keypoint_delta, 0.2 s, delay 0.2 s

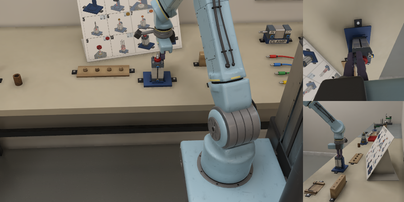R 47 792 1181, 0 100 0, 17 0 -99, 7. Camera 901, 1 66 75, 100 -1 0

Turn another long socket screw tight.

R499499500499500515504500485
